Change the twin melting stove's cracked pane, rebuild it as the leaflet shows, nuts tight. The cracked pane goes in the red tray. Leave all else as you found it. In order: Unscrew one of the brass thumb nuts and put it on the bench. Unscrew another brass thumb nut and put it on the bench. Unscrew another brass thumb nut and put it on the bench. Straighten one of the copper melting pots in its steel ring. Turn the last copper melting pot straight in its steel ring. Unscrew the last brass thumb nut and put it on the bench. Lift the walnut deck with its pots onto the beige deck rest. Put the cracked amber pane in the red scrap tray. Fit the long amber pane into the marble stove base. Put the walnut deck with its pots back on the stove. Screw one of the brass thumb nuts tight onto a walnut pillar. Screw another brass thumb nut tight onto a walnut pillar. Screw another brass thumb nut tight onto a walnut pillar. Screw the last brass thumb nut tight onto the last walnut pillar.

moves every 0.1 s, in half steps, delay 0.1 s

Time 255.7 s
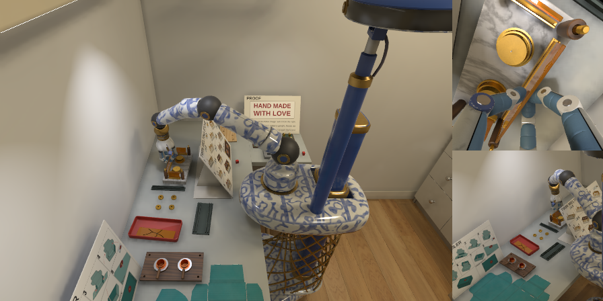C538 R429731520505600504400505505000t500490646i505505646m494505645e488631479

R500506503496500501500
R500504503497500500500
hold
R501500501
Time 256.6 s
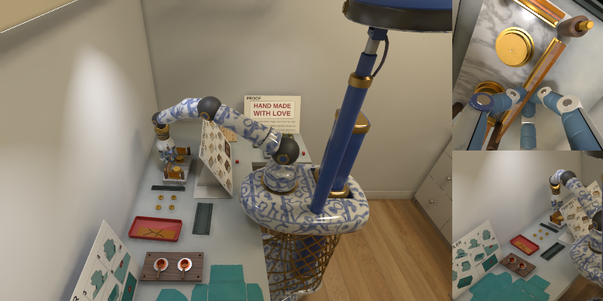C538 R429732520505600501400505505000t500490646i505505646m494505645e488633482

Rt500488500i513506500m487506501
Rt500487501i514507502m486507502
Rt500489501
Rt500496500
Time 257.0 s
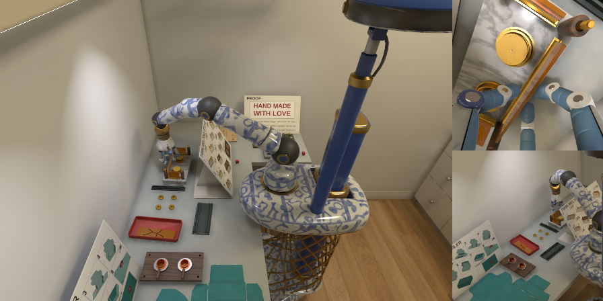C538 R429732520505600501400505505024t500479646i516510646m484510646e488633482

hold
Rt500501500
hold
hold
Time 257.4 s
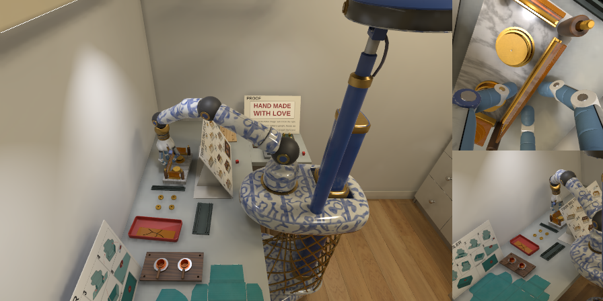C538 R429732520505600501400505505030t500477646i520512647m480512647e488633482

R500484500
R500466500500502500500
R503448500501512501500e509470486
R508440506503526503500t500497500i503501500m497501500e514462482
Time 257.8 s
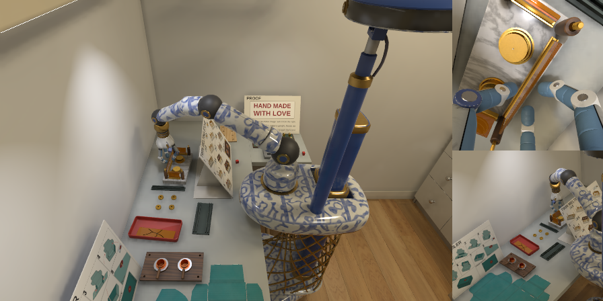C538 R429727520505600501400505507030t500477646i520512647m480512647e488631482

R524444524505540506500t500491500i507504500m493504500
R541456544507550507500t500486500i512507500m488507500
R545466548507548505500t500483500i515509500m485509500
R540476542505540503500t500483500i516509500m484509500
